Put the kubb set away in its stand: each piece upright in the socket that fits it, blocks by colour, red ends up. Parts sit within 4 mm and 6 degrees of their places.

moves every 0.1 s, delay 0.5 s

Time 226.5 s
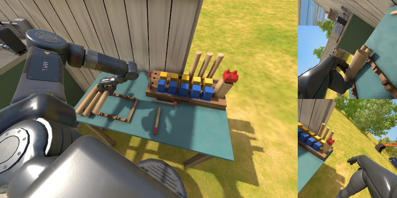C553 R621569272505598517527482595096t515488623i523606624m506606625r490540567l479539560e622552168 L437622354464589474590527467024t515473624i525434625m506433625r490460559l479460553e415545333 E531550

L540460493508510487500e508475497
L541462496508510487500e514471497
L543466501508510487500e514475498
L545470506508510487500e515482500
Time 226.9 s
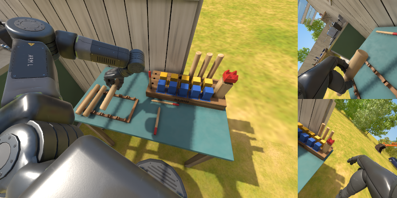C553 R621569272505598517527483595096t515488623i523606624m506606625r490540567l479539560e622552168 L454606352477597489589516457024t515473624i525434625m506433625r490459556l478459551e416536332 E531550

L547476513508511486500e515487501
L546483520509511486500
L546489525509510486500
L545494529508510487500
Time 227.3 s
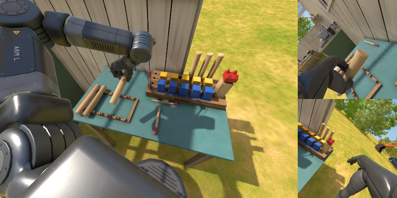C553 R621569272505598517527482595096t515488623i523606624m506606625r490540567l479539560e622552168 L471590350494600503584506446024t515473624i525434625m506433625r490457556l478458550e421525331 E531550

L545497532508510487500
L544498533508510487500
L544498533509510487500
L544498533509510487500
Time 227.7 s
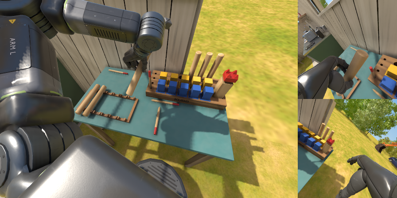C553 R620569272505598517527482595096t515488623i523606624m506606625r490540567l479539560e621552168 L492581356515598514575498434024t515473624i525434625m506433625r490457556l478458550e427522332 E531550

L543498533509510487500
L543499533508510487500e518509506
L543500533509510487500
L544501533509510487500
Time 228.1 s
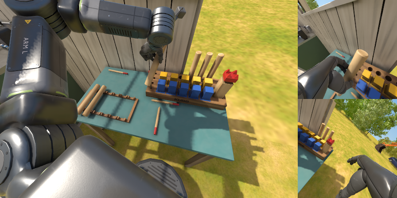C553 R620569272505598517527482595096t515488623i523606624m506606625r490540567l479539560e621552167 L511580369534592521564493424024t515473624i525434625m506433625r490457556l478458550e434525335 E531550

L541508531509510486500
L536516528510510486500e515524506
L524528522510510486500
L513541513509511486500e496547506
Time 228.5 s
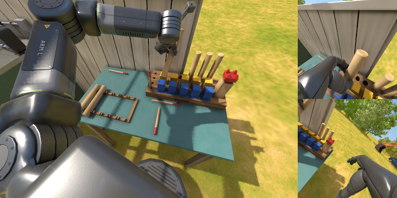C553 R620569272505598517527482595096t515488623i523606624m506606625r490540567l479539560e621552167 L531579382553581524551492414024t515473624i525434625m506433625r490457556l478458550e442529338 E531550

L502549506507509489500e488559504
L497544502505505492500e488556500
L496529501503503495500e492539498
L497514499e496520498
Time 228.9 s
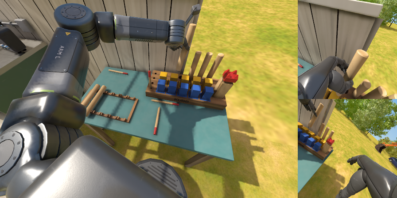C553 R621569272505598517527482595096t515488623i523606624m506606625r490540567l479539560e621552167 L549583394571566525537496407024t515473624i525434625m506433625r490457556l478458550e449539341 E531550

Le498507499
hold
L498501500500499500500
hold
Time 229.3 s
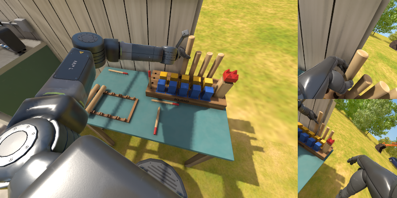C553 R620569272505598517527482595096t515488623i523606624m506606625r490540567l479539560e621552167 L551600396581554522526499404024t515473624i525434625m506433625r490457556l478458550e445559341 E531550

hold
hold
hold
L498498499
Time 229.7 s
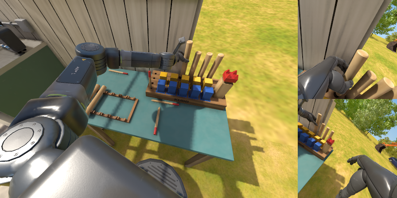C553 R620569272504598517527482595096t515488623i523606624m506606625r490540567l479539560e621552167 L551602396582553521525500403024t515473624i525434625m506433625r490457556l478458550e444561341 E531550

hold
L498498499
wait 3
L499501500500500502500
L500504500500500504500t502466486i496518494m500518493
L500506500
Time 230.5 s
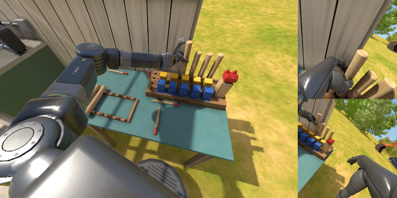C553 R620569272504598517527482595096t515488623i523606624m506606625r490540567l479539560e621552167 L551602396582553522526500403024t515473624i525434625m506433625r490457556l478458550e444561341 E531550

L499507500
L499508499
L499506499
L499505499
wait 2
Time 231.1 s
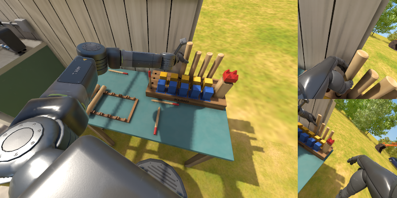C553 R620569272504598517527482595096t515488623i523606624m506606625r490540567l479539560e621552167 L551604397580556522526501403025t514473624i523434625m507432625r490457556l478458550e445562341 E531550

L498504500
hold
L498500500
L498493500
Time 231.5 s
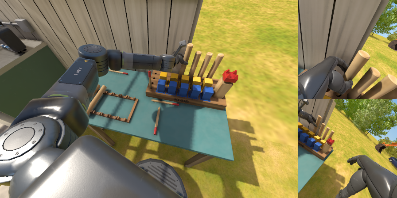C553 R621569272505598517527482595096t515488623i523606624m506606625r490540567l479539560e621552168 L551606397580555522526501403025t514473624i523434625m508432625r490457556l478458550e446563341 E531550

L498489500
hold
Lt505466486
hold
hold
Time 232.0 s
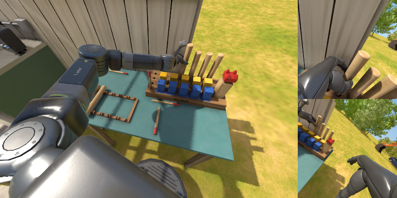C553 R620569272504598517527483595096t515488623i523606624m506606625r490540567l479539560e621552167 L551605397580556522526501403025t514473624i523434625m508432625r490457556l478458550e446562341 E531550

L499499500499500499500
L500501500497500499500
L500503500
L499505499
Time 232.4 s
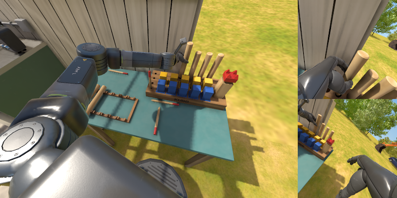C553 R620569272504598517527482595096t515488623i523606624m506606625r490540567l479539560e621552167 L551603396580556522526501403025t514473624i523434625m508432625r490457556l478458550e445561341 E531550

L499506499
L499506500
L499504500
hold
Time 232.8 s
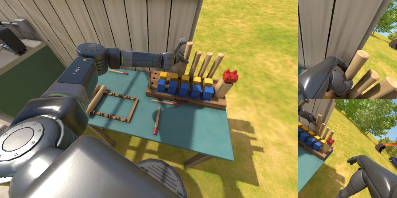C553 R620569272504598517527482595096t515488623i523606624m506606625r490540567l479539560e621552167 L551604397580556520526498403025t514473624i523434625m508432625r490457556l478458550e446561341 E531550

hold
hold
L498502499
L499507499
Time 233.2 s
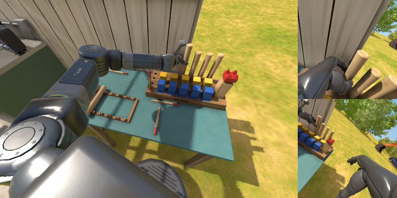C553 R620569272504598517527482595096t515488623i523606624m506606625r490540567l479539560e621552167 L551607397580556520526498403025t514473624i523434625m508432625r490457556l478458550e446563341 E531550

L499512499500500499500t505466486i499518494m497519492
L499513499e500517497
L498514500
L499513500
L499507499
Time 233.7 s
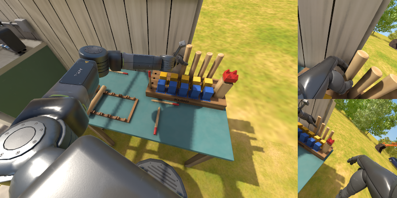C553 R620569272504598517527482595096t515488623i523606624m506606625r490540567l479539560e621552167 L551608397580556521526498403025t514473624i523434625m508432625r490457556l478458550e446564341 E531550

hold
hold
hold
hold
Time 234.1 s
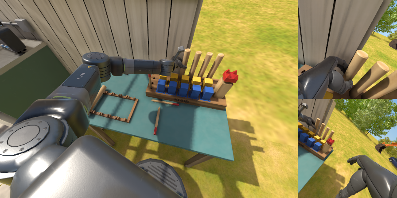C553 R621569272504598517527482595096t515488623i523606624m506606625r490540567l479539560e621552167 L551614397581555520526498403024t514473624i524434625m505433625r490457556l478458550e446570339 E531550

Lt504473491i498512496m501514495
L497497499t501491498i499504499m500505499
L491489497t500501500i500499500m499500500
L483480496t500501500m499499500
L472475493499498503500t501501500i500498500m500498500
L462476490497495506500t501501500i500498500m500498500
L455481488494491509500t500506500i500495500m500494500r500501501l500501501e470476498
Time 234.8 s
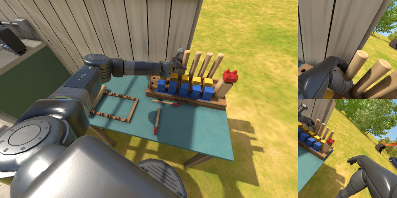C553 R621569272504598517527482595096t515488623i523606624m506606625r490540567l479539560e621552167 L551615397581555521526498403025t514473624i525434625m506432625r490457556l478458550e446571339 E531550

L451487487493489511500t500508500i500492500m501492500r500501502l501503503e471477496
L449490487493488513500t501506500m501495500r500502506l500501504e474479495
L450490487493488514500i499496500m501498500r500501504l501501503e477482494
L450490487492488514500m501500500l501500506e477484493
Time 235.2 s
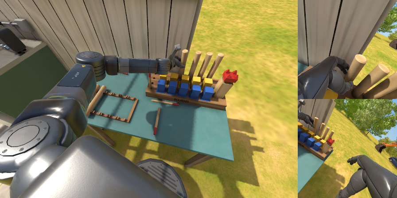C553 R620569272504598517527482595096t515488623i523606624m506606625r490540567l479539560e621552167 L543608394579558522528498404029t514476624i525432625m505431625r490457556l478458550e436565339 E531550

L449490487492488513500r501502503e478486492
L450490488492488513500r500502503e480487492
L450491488492488514500r500501503
L450493488492488514500r500500502
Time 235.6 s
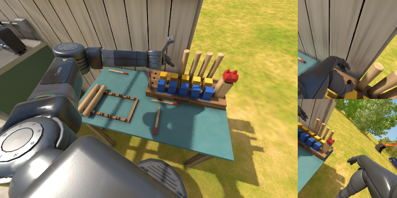C553 R620569272504598517527482595096t515488623i523606624m506606625r490540567l479539560e621552167 L523603390565571527543495410043t515482624i525425625m505424625r490459560l478460554e425556337 E531550

L450497489492488514500
L451501489493488514500r500499501
L453505489493488513500r500499501
L454511489492487513500
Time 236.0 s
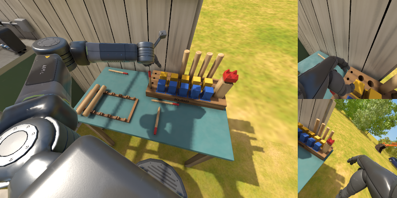C553 R621569272505598517527482595096t515488623i523606624m506606625r490540567l479539560e622552167 L502599385546584528559495419044t515483624i524424625m506424625r490461563l479460559e417551334 E531550

L454516490492487514500l500501501e492500495
L455520490493488514500e492501495
L456522491493488513500
L456524491492488513500
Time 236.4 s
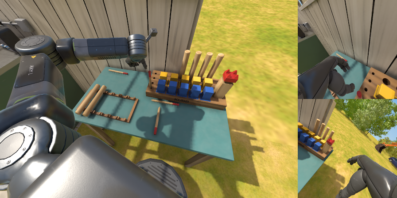C553 R621569272505598517527482595096t515488623i523606624m506606625r490540567l479539560e622552168 L481599380524594525572500430044t515483624i524424625m506424625r490460565l479460559e410550331 E531550

L456524491492488513500
L456525490493488513500
L456525490493488513500
L456525491493488514500
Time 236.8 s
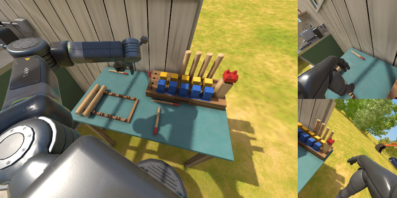C553 R621569272505598517527482595096t515488623i523606624m506606625r490540567l479539560e622552168 L461606375503598518582508443044t515483624i524424625m506424625r490460566l479461560e407551328 E531550

L456525491493488514500
L457524491493488513500e499506499
L458524491493489512500e500505500
L467522494495492509500
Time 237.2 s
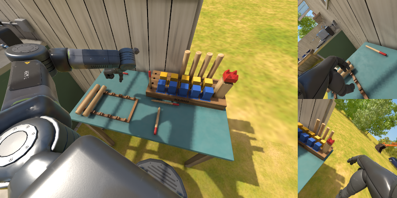C553 R621569272505598517527482595096t515488623i523606624m506606625r490540567l479539560e622552167 L443617371483598506588518457044t515483624i524424625m506424625r490460566l479461560e404554326 E531550

L476520495497495506500
L488512498499497503500
L496504499
hold
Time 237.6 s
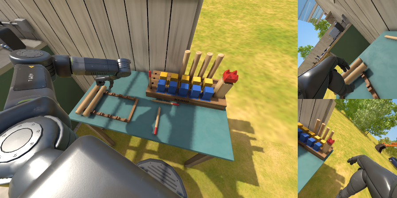C553 R621569272505598517527482595096t515488623i523606624m506606625r490540567l479539560e622552167 L424627367464593491590532470044t515483624i524424625m506424625r490460566l479461560e403557326 E531550

L500499499
hold
hold
hold
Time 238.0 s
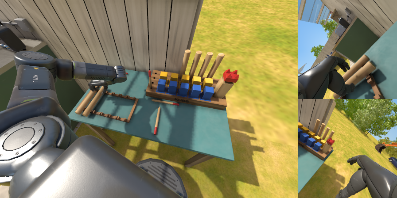C553 R621568272505598517527482595096t515488623i523606624m506606625r490540567l479539560e622552167 L415633365458590485589537475044t515483624i524424625m506424625r490460566l479461560e404559326 E531550

hold
hold
hold
hold
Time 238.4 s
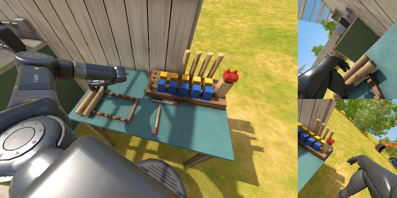C553 R621568272505598517527482595096t515488623i523606624m506606625r490540567l479539560e622552168 L415633365458590485589537475044t515483624i524424625m506424625r490460566l479461560e404559326 E531550

L497508499
L494517499
L492520498
L493517499
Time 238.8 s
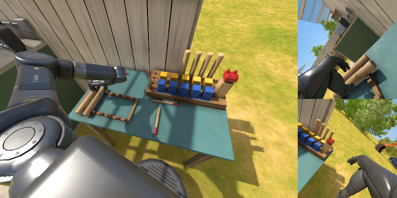C553 R621568272505598517527482595096t515488623i523606624m506606625r490540567l479539560e622552168 L415633365458590485589537475044t515483624i524424625m506424625r490460566l479461560e404559326 E531550

L494514499
L496511499
hold
L499501500
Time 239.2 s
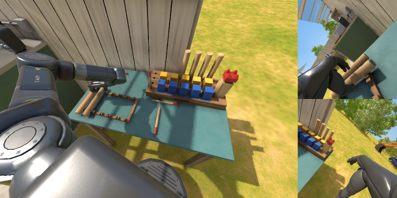C553 R621568272505598517527482595096t515488623i523606624m506606625r490540567l479539560e622552168 L413638364458590485589537475044t515483624i524424625m506424625r490460566l479461560e404561326 E531550

hold
hold
hold
hold
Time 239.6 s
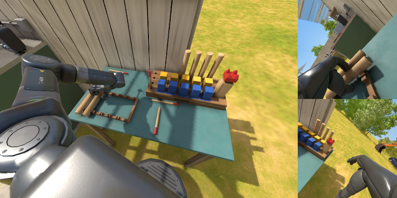C553 R621568272505598517527482595096t515488623i523606624m506606625r490540567l479539560e622552168 L411644364458590485589537475044t515483624i524424625m506424625r490460566l479461560e405563326 E531550

hold
L502500500
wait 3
Lt500497500i500502500m500503500
Lt500495500i500504500m500505500
Lt500495500i500504500m500505500
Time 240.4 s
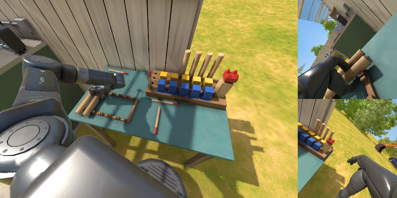C553 R621568272505598517527482595096t515488623i523606624m506606625r490540567l479539560e622552168 L411644364458590485589537475044t515483624i524424625m506424625r490460566l479461560e405563326 E531550

Lt500495500i500504500m500505500
Lt500496500i500504500m500505500
Lt500496500i500504500m500502500
Lt500496500i500504500m500500499
Lt500501500i500504501m500499500
Lt500494499i500502500m500504499
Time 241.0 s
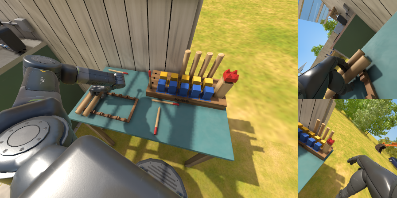C553 R621568272505598517527482595096t515488623i523606624m506606625r490540567l479539560e622552168 L411644364458590485589537475035t515479624i524428625m506428625r490460566l479461560e405563326 E531550

Lt501480494i499508497m500511497r500500498l500499498
Lt503467488i498514495m499516494r500500497l501500497
Lt504464485i498517494m499517493l501500497
L500497500m499518493r500500497l501499497
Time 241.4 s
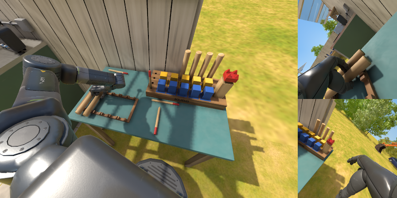C553 R621568272505598517527482595096t515488623i523606624m506606625r490540567l479539560e622552168 L411644364458590485589537475029t515475625i524432625m506430625r490460566l479461560e405563326 E531550

L501485500t504466486i498517494r500500497l501500497
L503472501500501499500l500500498
L513463504502505495500r500500497l500500498
L525459506503508491500
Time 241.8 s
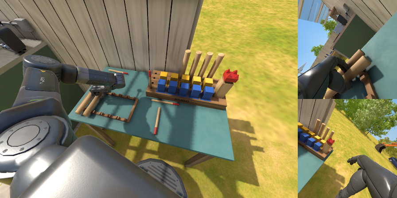C553 R621568272505598517527482595096t515488623i523606624m506606625r490540567l479539560e622552167 L411644364458590485589537475025t515473624i524433625m506432625r490460563l479461558e405563326 E531550

L534457509504511488500r500499497l500499498e490483493
L537459510504512487500
L539460511504513486500
L539461510504513486500r499499499l500499499
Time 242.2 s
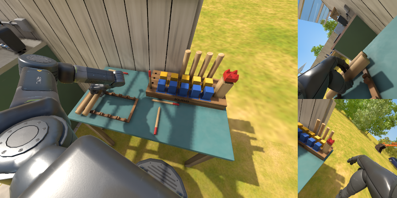C553 R621568272505598517527482595096t515488623i523606624m506606625r490540567l479539560e622552167 L412637364459590486589536474025t516473624i524433625m506432625r491460560l479461555e401559324 E531550

L539459511505513485500
L539459511505513485500
L538460511505513486500t503466486r500499499l500499499
L538461511505513486500
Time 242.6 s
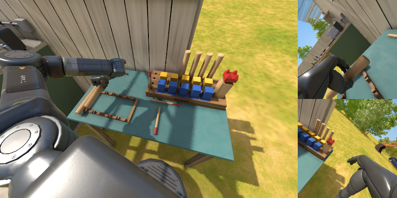C553 R621569272505598517527482595096t515488623i523606624m506606625r490540567l479539560e622552168 L427621369474597497589522461025t516473624i524433625m506432625r491459557l479460553e398554322 E531550

L539461511504513486500
L538461511504512486500e504489504
L539462512505512485500e505489504
L540463512505513485500e507490505
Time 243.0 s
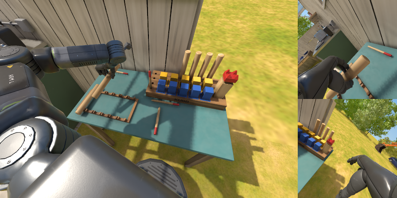C553 R621569272505598517527482595096t515488623i523606624m506606625r490540567l479539560e622552168 L443604373495600506584507446025t516473624i524433625m506432625r490459557l478459552e397551321 E531550

L542467513505513485500e509492507
L544470514505513485500
L546476514505513485500
L548480515505513485500
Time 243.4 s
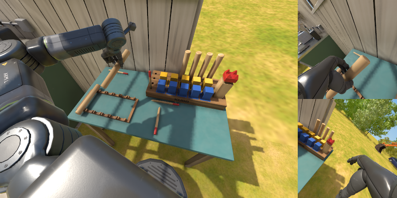C553 R621569272505598517527482595096t515488623i523606624m506606625r490540567l479539560e622552167 L460588378517598512573496432025t515473624i524433625m506432625r490458556l478458551e399547323 E531550

L550484515505513485500
L551485516505513485500
L551487516505513486500
L550488516505512486500e521501512
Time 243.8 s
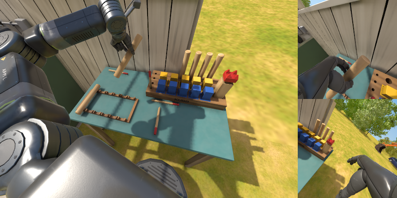C553 R621569272505598517527482595096t515488623i523606624m506606625r490540567l479539560e622552168 L479575384539591513557487419025t515473624i524433625m506432625r490458556l478458551e404544326 E531550

L551489516505512485500e523502512
L551489517505512485500e525504512
L547495516505513485500e524508511
L541503514505513485500
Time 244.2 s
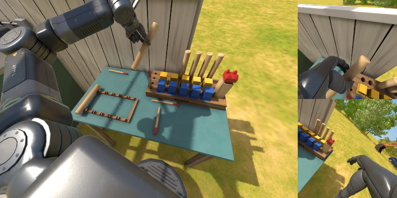C553 R621569272505598517527482595096t515488623i523606624m506606625r490540567l479539560e622552167 L500568390559580509537483409025t515473624i524433625m506432625r490458556l478458551e412544331 E531550

L533514511505513485500
L525524509505513485500
L516537506505513485500
L508547504505512485500
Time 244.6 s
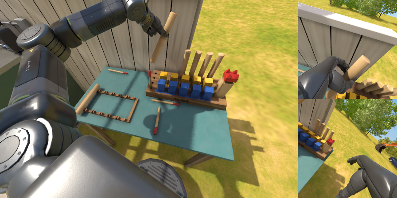C553 R620569272505598517527482595096t515488623i523606624m506606625r490540567l479539560e621552167 L522563396575566502517483403025t515473624i524433625m506432625r490458556l478458551e422545336 E531550

L502549503504511486500
L499547502504509488500e507559491
L498542502504508490500e512563487
L497540500503506493500e514554486
